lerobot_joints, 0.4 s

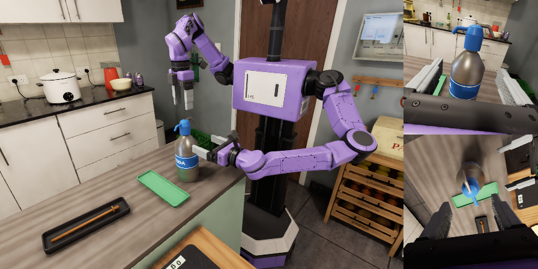R joints 149 20 38 89 -6 -93 78, 512 -142 336, 0 0 -100, 24 97 0, 70. L joints 55 36 111 88 141 54 -108, 518 -37 201, -5 -100 0, -100 5 0, 94. Torso joints 767. Base. Camera 1056 402 588, -68 -58 -45, -63 77 -3
{"right_j1.pos": 149.0, "right_j2.pos": 19.5, "right_j3.pos": 38.4, "right_j4.pos": 88.8, "right_j5.pos": -6.0, "right_j6.pos": -93.1, "right_j7.pos": 78.3, "right_grip.pos": 74, "left_j1.pos": 55.4, "left_j2.pos": 36.5, "left_j3.pos": 110.6, "left_j4.pos": 87.7, "left_j5.pos": 141.5, "left_j6.pos": 53.9, "left_j7.pos": -108.1, "left_grip.pos": 100, "t1.pos": 767.1, "forward.pos": 0.0, "left.pos": 0.0, "turn_left.pos": 0.0}

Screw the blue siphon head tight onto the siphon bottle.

{"done": true}
